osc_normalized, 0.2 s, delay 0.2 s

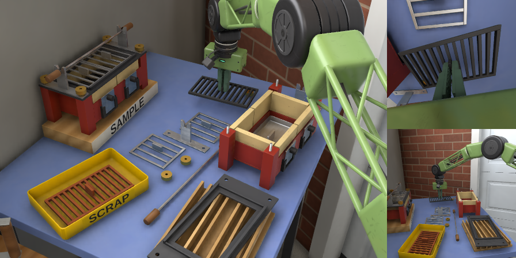R 1105 -199 55, 0 0 -100, 78 63 0, 5. Base. Camera 107 407 797, 71 -36 -60, -45 -89 1

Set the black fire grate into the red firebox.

[-0.142, -0.010, 0.213, 0.000, -0.002, 0.222, 1.00, 0.000, 0.000, 0.000]
